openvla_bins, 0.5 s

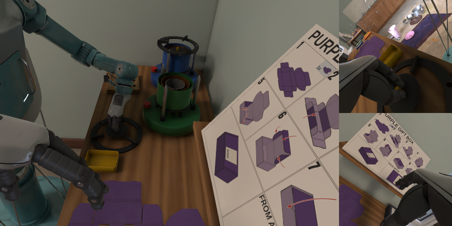R -138 94 285, 20 78 60, 97 -8 -21, 96, tips 15 -12 123, 21 106 124, 4 106 125. L -213 51 957, -10 77 63, 15 -62 77, 5, tips 16 -36 124, 24 -54 125, 6 -57 126. Base. Camera 710, 10 -77 -63

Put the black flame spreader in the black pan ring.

128 128 128 128 128 128 255 128 128 128 128 128 128 128 128 128 126 139 137 128 128 128 0 128 130 128 129 127 129 129 128 128 128 128 128
